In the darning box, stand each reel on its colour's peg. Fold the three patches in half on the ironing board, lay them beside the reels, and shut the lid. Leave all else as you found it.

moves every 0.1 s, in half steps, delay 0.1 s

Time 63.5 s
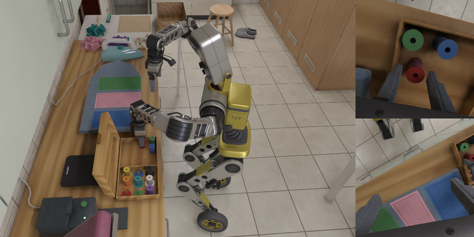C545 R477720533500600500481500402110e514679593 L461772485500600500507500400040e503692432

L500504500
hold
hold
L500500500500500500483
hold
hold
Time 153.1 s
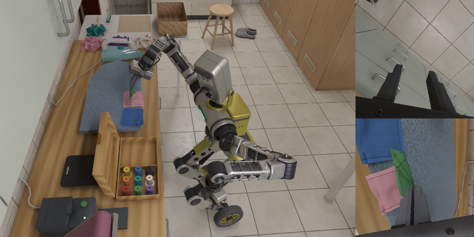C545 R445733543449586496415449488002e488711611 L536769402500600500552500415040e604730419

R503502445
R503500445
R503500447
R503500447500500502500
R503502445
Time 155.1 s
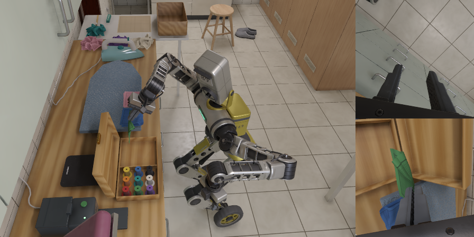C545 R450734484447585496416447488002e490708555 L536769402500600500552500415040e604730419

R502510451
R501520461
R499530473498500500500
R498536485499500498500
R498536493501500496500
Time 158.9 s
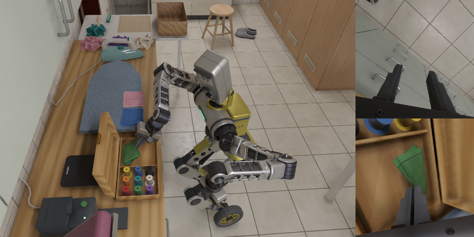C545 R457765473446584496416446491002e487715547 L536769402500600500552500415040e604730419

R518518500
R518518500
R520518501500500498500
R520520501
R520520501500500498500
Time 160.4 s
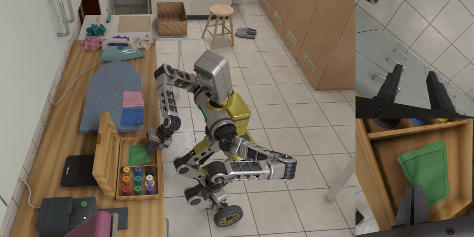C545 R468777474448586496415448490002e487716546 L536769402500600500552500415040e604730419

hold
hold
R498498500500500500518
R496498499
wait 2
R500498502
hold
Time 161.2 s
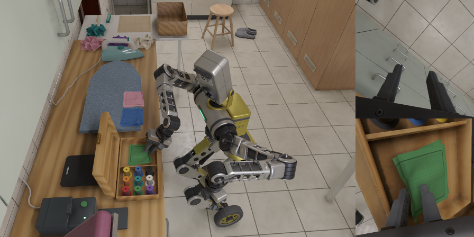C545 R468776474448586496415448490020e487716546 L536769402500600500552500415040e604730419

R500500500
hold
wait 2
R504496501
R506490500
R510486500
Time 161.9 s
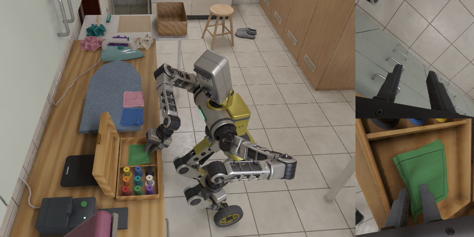C545 R468776474448586496415448490020e487716546 L536769402500600500552500415040e604730419

R512484501500500502500
R514480501
R514478501
R514478501500500502500
R514478503
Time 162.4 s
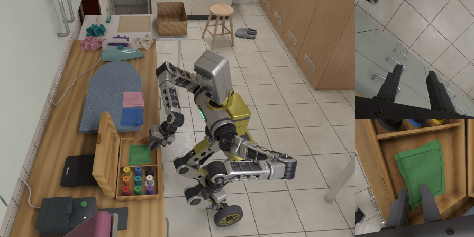C545 R472771474447585496416447490020e489714547 L536769402500600500552500415040e604730419

R512476503
R510476502500500502500
R508478502
R508482502
R506488501
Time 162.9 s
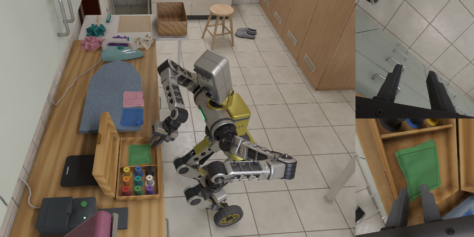C545 R475764475446584496416446491020e491711548 L536769402500600500552500415040e604730419

R504492501
hold
R500498500
hold
hold
R500500510501500502530
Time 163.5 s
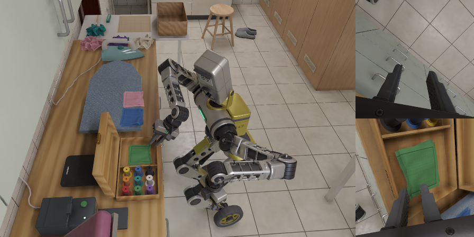C545 R475763475446584496416446491020e492710548 L536769402500600500552500415040e604730419

R497500522
R495498536500500502500
R493498544499500504500
R494498550499500504500
R493500552499502504500e496484549
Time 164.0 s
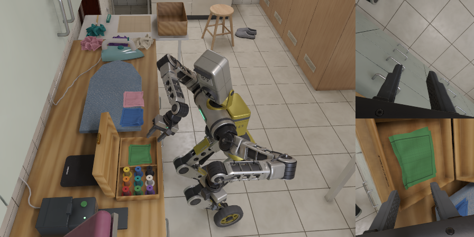C545 R474762483444582495418443491050e490708554 L536769402500600500552500415040e604730419

R493498554499502504500
R493498554501500504500
R493498554501500504500
R493498554499502504500
R492498556499502504500
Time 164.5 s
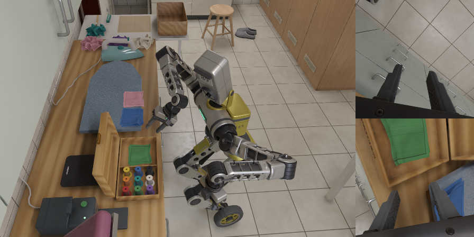C545 R472762498440580495420440492050e488705568 L536769402500600500552500415040e604730419

R490500555
R489500553501500504500
R489502553500500508500
R488502555500502508500
R485502552500502508500e506500549
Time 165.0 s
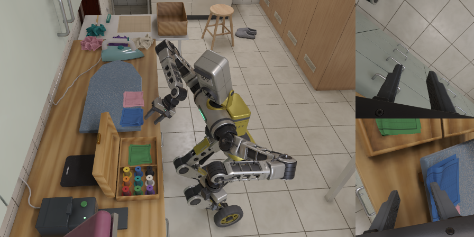C545 R469762513436577494424436492050e487704583 L536769402500600500552500415040e604730419

R474502537500500508500e503502538
R464502522500500508500e496508526
R461504509500500506500e491510512
R461502500500500506500e491508504
R469500499
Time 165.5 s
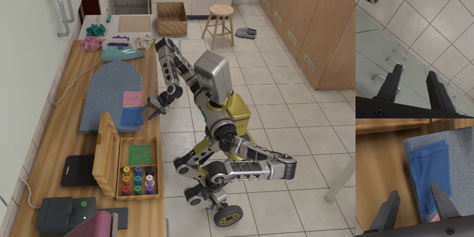C545 R461763520431572494428431493050e486706592 L536769402500600500552500415040e604730419

R480502499500500502500
R490500500500500502500
hold
R500500500
hold
R500500500500500500494
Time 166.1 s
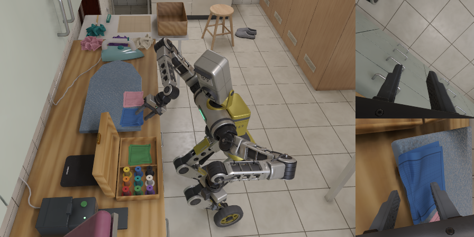C545 R457763520429571494430429493050e485707592 L536769402500600500552500415040e604730419

hold
R500500500500500500494
hold
R500500500500500500494
hold
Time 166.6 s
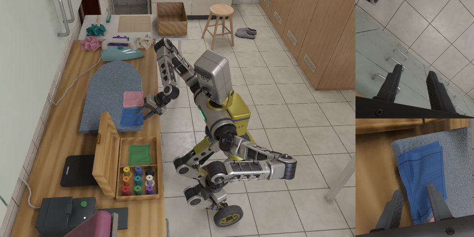C545 R457763520429571494430429493032e485707592 L536769402500600500552500415040e604730419

R500500500500500500494
hold
R500500500500500500494
hold
R500500500500500500494
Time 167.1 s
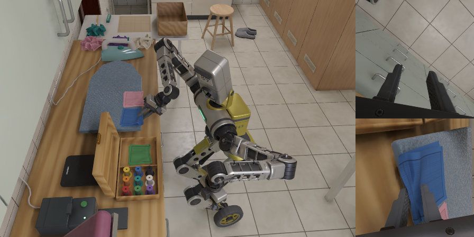C545 R457763520429571494430429493020e485707592 L536769402500600500552500415040e604730419

hold
R500500500500500500495
hold
R500500500500500500497
hold
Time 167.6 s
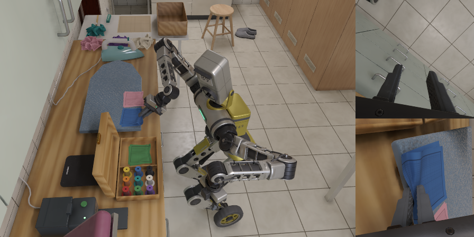C545 R457763520429571494430429493002e485707592 L536769402500600500552500415040e604730419

R500500500500500500497
hold
hold
R500500500500500500504
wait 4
R500492500500500500492
R498482500500500498500
R496472499
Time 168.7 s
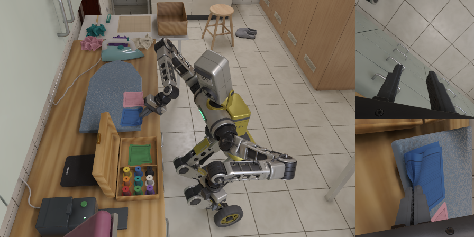C545 R457762520429571494430429493002e485707592 L536769402500600500552500415040e604730419

R496468499501500496500
R494464500500500494500
R490460500500500492500
R486460499500500492500
R484462498500500490500
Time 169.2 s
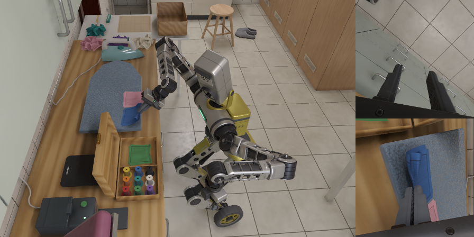C545 R455753520433574495426433493002e486706594 L536769402500600500552500415040e604730419

R484462500501500488500
R485462500500500490500
R486462499500500490500
R485462494501500488500
R485462492501500488500e505492481
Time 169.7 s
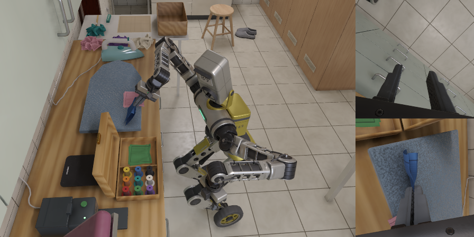C545 R451743519441581495420441492002e486706594 L536769402500600500552500415040e604730419

R487464493500500490500
R489468487502500492500
R491476479501500494500
R497486470
R501494463
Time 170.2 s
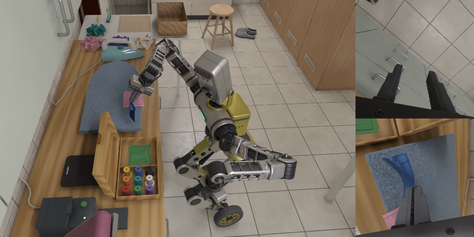C545 R448734517448586496415448492002e487705587 L536769402500600500552500415040e604730419

R502500459
R501502457
R503500455500500502500
R503500455
R503502455500500502500
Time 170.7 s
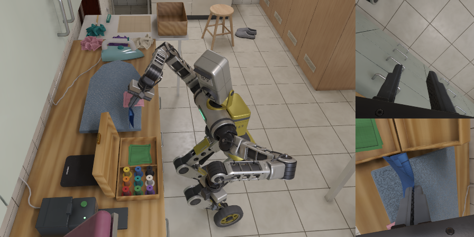C545 R448733506449586496415449492002e487704576 L536769402500600500552500415040e604730419

R503502455500500502500
R503502455
R502502457500500502500
R502504457
R503504455500498502500
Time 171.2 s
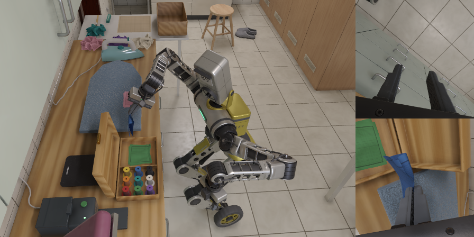C545 R449733493447585496415447492002e489705564 L536769402500600500552500415040e604730419

R503504455
R502504457500500502500
R502504457
R502504457500500502500
R502508459
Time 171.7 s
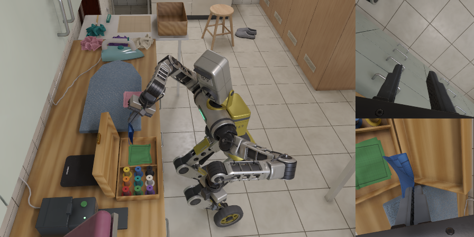C545 R450735481446584496416446492002e492708551 L536769402500600500552500415040e604730419

R501512465
R498522475500500498500
R498530483
R498532491499500498500
R497530495499500496500
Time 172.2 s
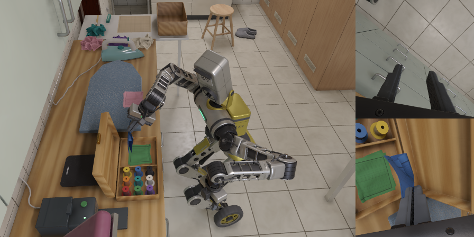C545 R450739472447585496416447492002e494713542 L536769402500600500552500415040e604730419

R496522499
R498516500
R500508500
hold
hold
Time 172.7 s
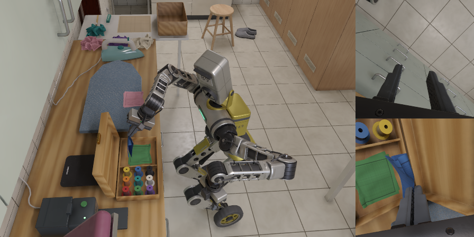C545 R450745472448585496415448492002e491714543 L536769402500600500552500415040e604730419

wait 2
R496504499
R494508500
R490512500
R486514499
R484518498
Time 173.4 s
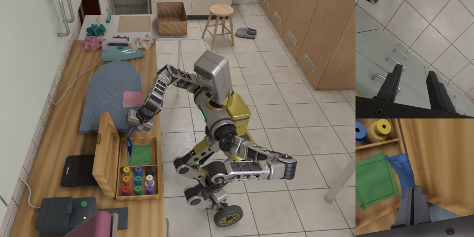C545 R448747472448585496415448492002e491715543 L536769402500600500552500415040e604730419

R484518500
R484518500
R486520499
R490524500
R494524500
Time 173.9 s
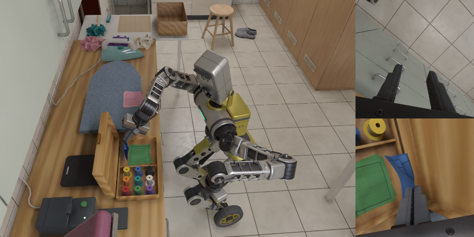C545 R444752471448585496415448492002e488718543 L536769402500600500552500415040e604730419

R500522500
R506518500
R514514501
R520512503e504488509
R522510501500500502500
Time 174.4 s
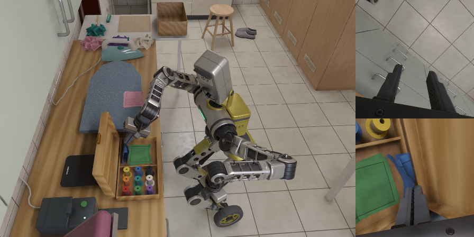C545 R445757472448585496415448492002e487718544 L536769402500600500552500415040e604730419

R522510501
R522512501
R520512501500500502500
R520514501
R520514501
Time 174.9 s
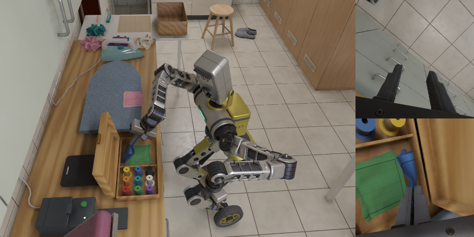C545 R451760472446584496416446492002e487716546 L536769402500600500552500415040e604730419

R520514501500500502500
R520516501
R520516501501500502500
R518516500
R520516501
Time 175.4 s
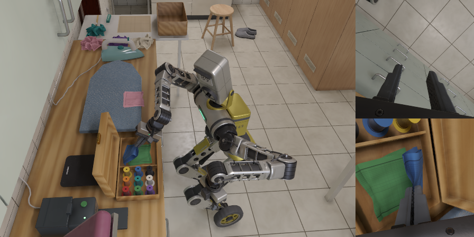C545 R457764472445583496417445492002e488714547 L536769402500600500552500415040e604730419

R520516503500500502500
R518516500
R518516500
R518518500
R518518500
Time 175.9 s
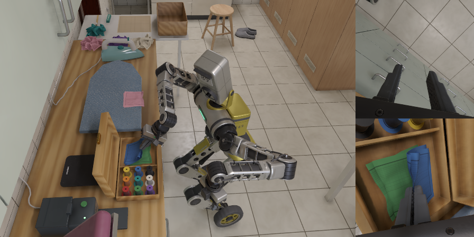C545 R462769473444583496418444492002e489714546 L536769402500600500552500415040e604730419

R518518502
R518516502500500502500
R516514500
R515512500
R510510500
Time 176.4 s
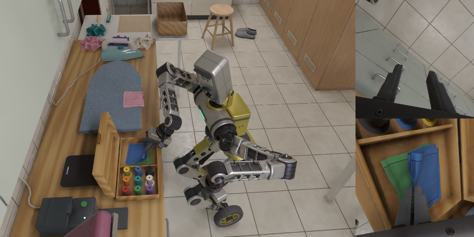C545 R467773473443582496418443492002e489714546 L536769402500600500552500415040e604730419

R506506501
R502504500
hold
R500500500
hold
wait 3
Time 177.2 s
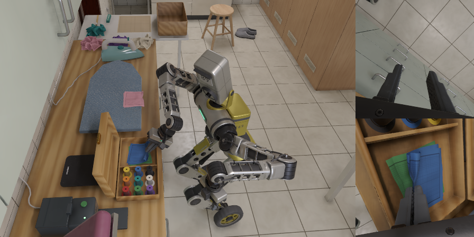C545 R468775473443582496418443492002e490714545 L536769402500600500552500415040e604730419

hold
hold
hold
hold
R500500500500500500520
R498498500
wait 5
R504496501
R508492500
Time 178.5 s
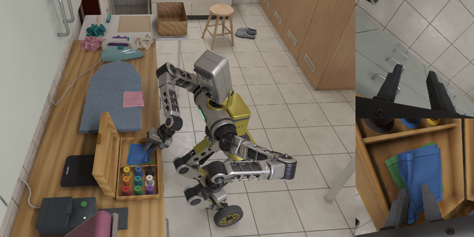C545 R468774473443582496418443492022e490714545 L536769402500600500552500415040e604730419

R512488501
R515486500
R515482500
R516480502
R516480504
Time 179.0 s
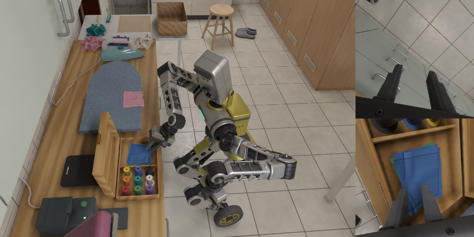C545 R471771473443582495418443492022e491712546 L536769402500600500552500415040e604730419

R514478501
R512478501
R512478503
R512480503
R510482502
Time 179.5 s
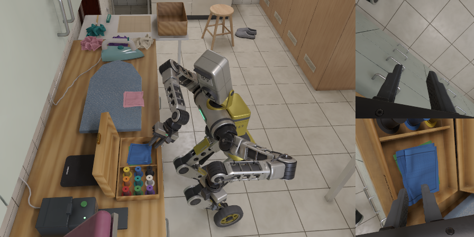C545 R474765474443582496418443492022e493710547 L536769402500600500552500415040e604730419

R506488501
R502492500
R502496500
hold
hold
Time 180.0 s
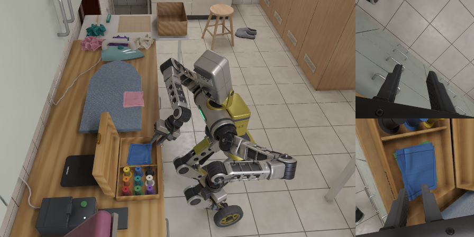C545 R476762475443582496418443492022e494709547 L536769402500600500552500415040e604730419

hold
R497500514500500500528
R495500528
R494498542500500502500
R493500552
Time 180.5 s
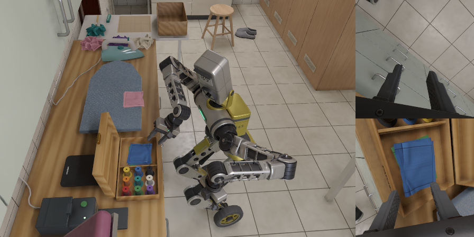C545 R475762479443582495418443492050e493708550 L536769402500600500552500415040e604730419

R491500562
R489500567e491484562
R489500567
R489500567502500500500
R489500567
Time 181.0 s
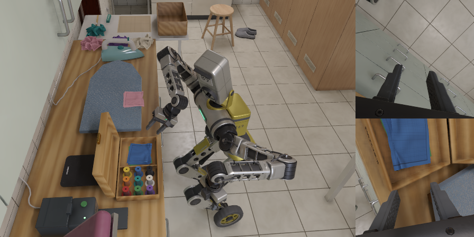C545 R473762496442581495419442492050e490704566 L536769402500600500552500415040e604730419

R489500567500500502500
R491500568
R493500568
R494500566
R494500566502500499500
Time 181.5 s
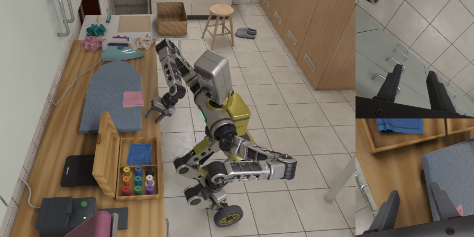C545 R470762514441581495420441492050e487704585 L536769402500600500552500415040e604730419

R495500569e508508568
R495502569e511512571
R496502567502500500500
R494500566
R493498568
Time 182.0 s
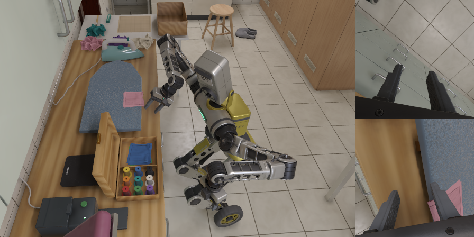C545 R468762533441581495420441491050e488708604 L536769402500600500552500415040e604730419

R493500568
R491502568501500502500
R488502565501500504500e522538567
R479502559500500508500e522538561
R469502548499500512500e515540549
